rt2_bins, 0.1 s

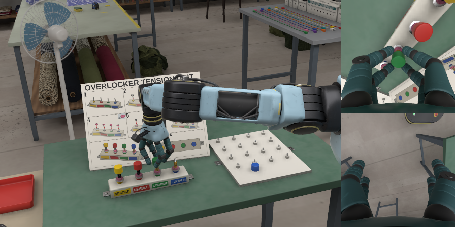R 361 -307 279, 0 0 -100, 0 100 0, 112, tips 19 -66 131, 19 66 131, -19 66 131, -19 -66 131. L 313 602 91, 0 0 -100, 61 79 0, 13, tips 19 14 131, 19 -15 131, -19 -15 131, -19 14 131. Base. Camera -801 492 770, 90 5 -42, 3 -100 -5

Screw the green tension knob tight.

0 128 128 128 128 128 128 0 128 128 128 128 128 128 128 128 128 128 128 128 128 128 128 127 129 172 227 128 128 128 128 128 128 128 128 128 128 128 128 128 128 128
